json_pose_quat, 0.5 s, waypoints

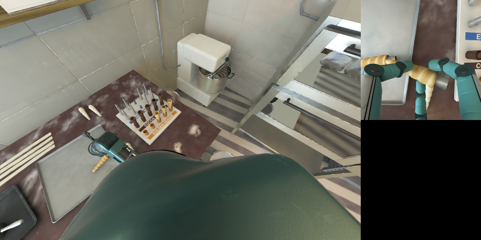R 465 203 882, 42 -3 -91, -9 -100 0, 34, tips 0 -24 150, 21 12 151, -23 13 151. Base. Camera 89 -32 1534, 44 -24 -86, -48 -88 0
{"arm": {"position": [0.465, 0.203, 0.882], "rotation": [0.007, 0.976, -0.043, 0.214], "gripper": 0.034, "thumb": [0.000, -0.024, 0.150], "index": [0.021, 0.012, 0.151], "middle": [-0.023, 0.013, 0.151]}, "base": [0.000, 0.000, 0.000]}

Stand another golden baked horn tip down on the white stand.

{"arm": {"position": [0.546, 0.095, 0.969], "rotation": [0.230, 0.899, -0.068, 0.366], "gripper": 0.019, "thumb": [0.000, -0.023, 0.150], "index": [0.013, 0.011, 0.148], "middle": [-0.013, 0.008, 0.147]}, "base": [0.000, 0.000, 0.001]}
